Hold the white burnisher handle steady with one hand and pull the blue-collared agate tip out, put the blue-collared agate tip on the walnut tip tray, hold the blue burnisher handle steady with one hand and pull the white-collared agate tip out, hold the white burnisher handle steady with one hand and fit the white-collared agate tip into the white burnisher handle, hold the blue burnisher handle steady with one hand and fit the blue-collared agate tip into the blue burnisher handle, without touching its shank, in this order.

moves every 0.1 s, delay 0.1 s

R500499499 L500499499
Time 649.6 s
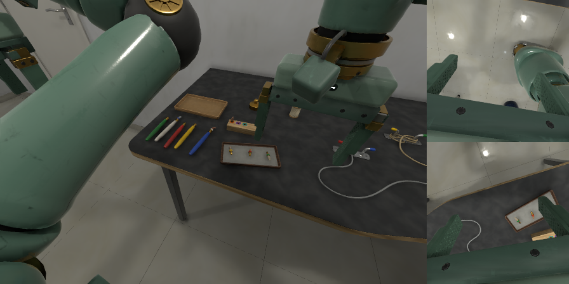C544 R534551298500600500411500545110e590501252 L418542321500600500589500455110e485513311

hold
L499500499500498500500
L497500497500496501500
L495500495499493501500
L494500494498491502500
L493500493498488502500
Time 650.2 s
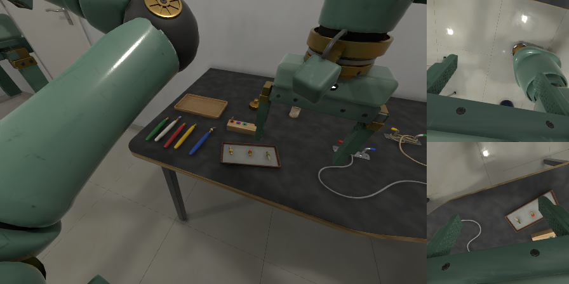C544 R534551298500600500411500545110e590501252 L417543319498600499593501464110e484515313

L492500491498485503500
L490500489498483504500e495508506
L489500487498480505500e494508506
L489500485498477505500e492511508
L488499484498475506500e492514509
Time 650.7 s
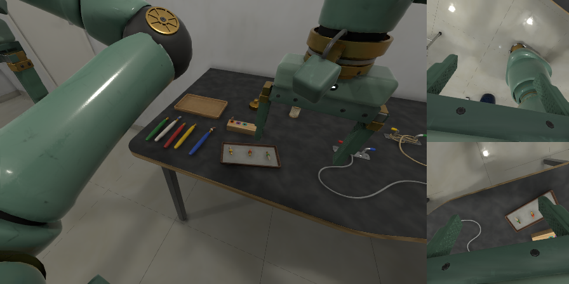C544 R534551298500600500411500545110e590501252 L411543313492599493600508498110e480520316

L488498483498473508500e490515509
L488497481498471509500e488517510
L489496479498468510500e486518510
L489495478499466512500e485520510
L490494477500464514500e484521509
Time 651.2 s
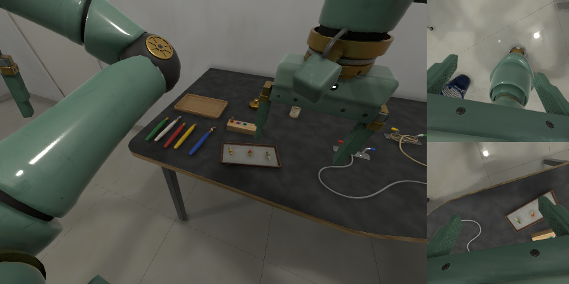C544 R534551297500600500411500545110e590501252 L405541303481597483581525553110e474529321

L492493476501462515500e483523509
L494491476502462517500e481524508
L495490476502460520500e480525507
L497489476503459522500e479526506
L500487475505458525500e475527505
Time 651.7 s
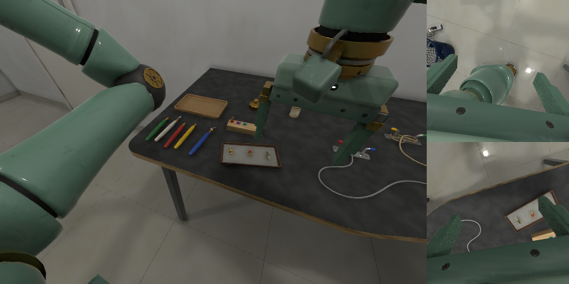C544 R534551297500600500411500545110e590501252 L402536290467588467511539592110e463542326

L503485475507458529500e472528503
L506483475508457533500e468530501
L510480475508457539500e462532498
L515476475508457546500e453534495
L520473479504464547500
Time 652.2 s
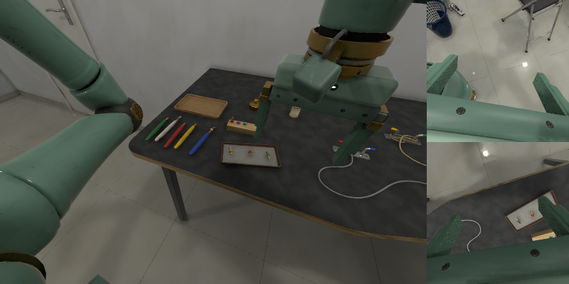C544 R534551298500600500411500545110e590501252 L406525276448564444425498567110e443559325

L524471484497472544500
L528472490489480537500e440516482
L533475495483483531500e438507479
L536479501479484525500e440499477
L539485507477483523500e443492474
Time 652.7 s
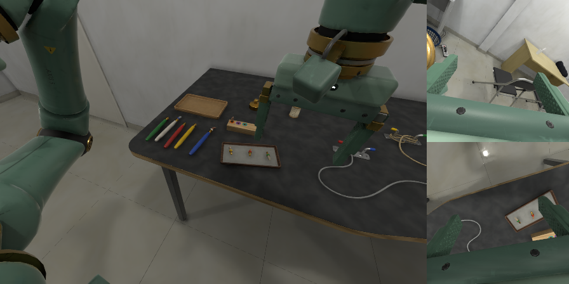C544 R534551297500600500411500545110e590501252 L423511272447509415423453543110e412566316

L541492509477481522500e446484472
L541498511479478522500e449476471
L541504512481476524500e455467471
L540508512483475525500e459460470
L538510513485473526500e464455468
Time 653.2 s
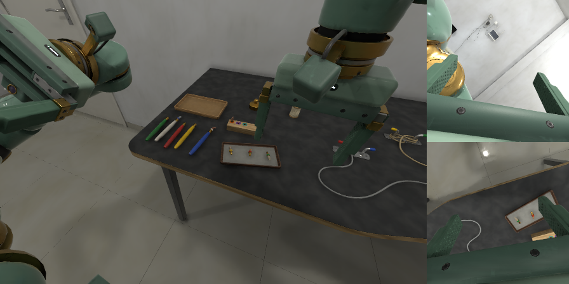C544 R534551297500600500411500545110e590501252 L446511278492459409434434536110e386552300

L537513516486470528500
L535518523486466528500e473451462
L533524534488459526500e480452460
R500500500 L530527546493454522500e486461463
L527526554500455515500e492476475
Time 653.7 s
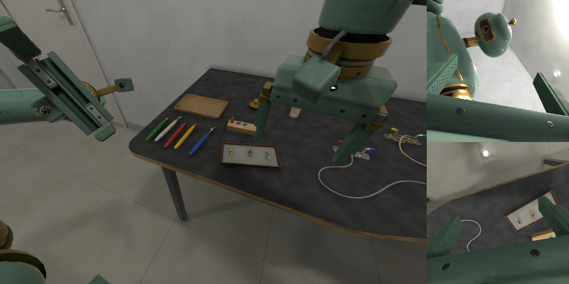C544 R534551298500600500411500545110e590501252 L464523295568453444454413517110e373528281

L524521559506457510500e496490486
L521516562510461508500e498502496
L519511564512464507500e499506502
L516508565512465507500e501509506
L512507566511467508500e502513509
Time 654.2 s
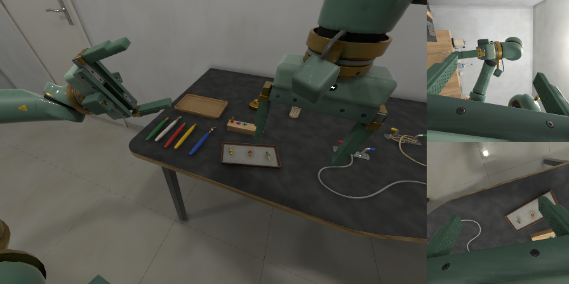C544 R534551298500600500411500545110e590501252 L476532328596471498471408475110e373529280

L508506564509469510500
L503507560507471511500
L500510557504473513500
L497512553502475514500
L494514547501477515500
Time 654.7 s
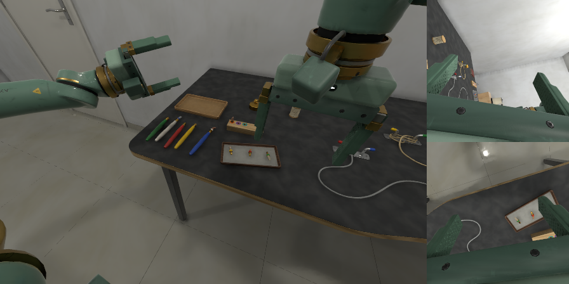C544 R534551298500600500411500545110e590501252 L478539360589490544509409460110e375536287

L492515542499480517500
L491517536497483518500
L490518531496485518500
L490518525495488519500
L490518519494491519500
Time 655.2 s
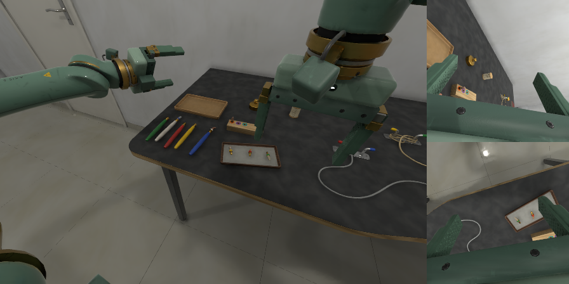C544 R534551298500600500411500545110e590501252 L473550378571521567549417474110e379541294

L491519513494493519500
L492519507493495519500
L492518503493497519500
L493517499492499519500
L493515496492501518500
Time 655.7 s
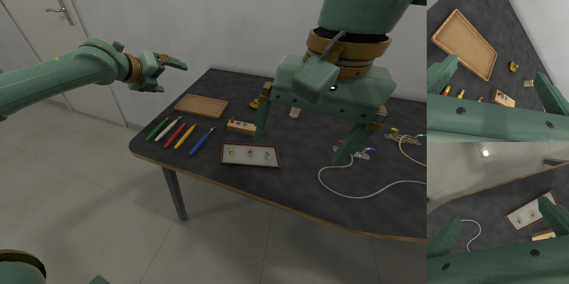C544 R534551298500600500411500545110e590501252 L469561382552553567577438489110e384544300

L493513494493503517500
L493511493493504517500
L493509492493505516500
L494508491494506515500
L494506490494506515500
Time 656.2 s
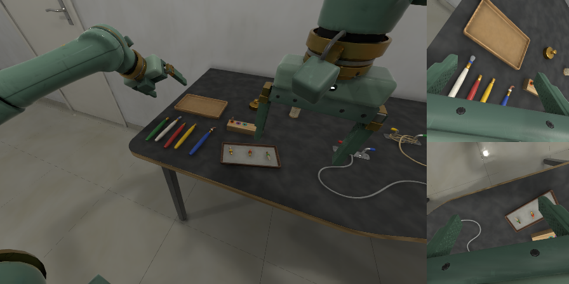C544 R534551298500600500411500545110e590501252 L465567378538574555592463487110e389545305

L494504490495507514500
L494502491495507513500
L494501492495507512500
L495500493496507510500
L495500493497507510500e507502506
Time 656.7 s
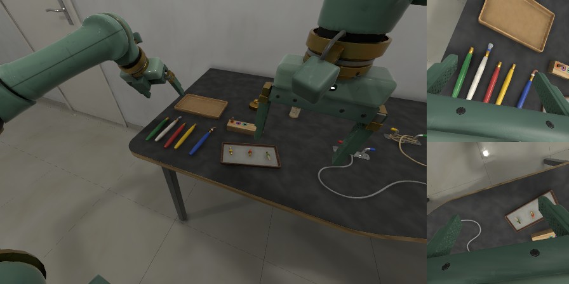C544 R534551298500600500411500545110e590501252 L462569374525586544596484477110e392544308

L495499493497506509500e506503505
L496499494498506508500
L496498496498505507500
L497498496498505506500
L498499497499504504500
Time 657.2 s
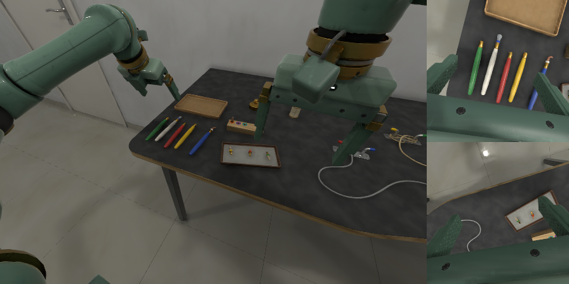C544 R534551298500600500411500545110e590501252 L460569371517591538594496466110e395544311

L498499498499503503500
L498498498499502503500
hold
L500499499500501501500
hold
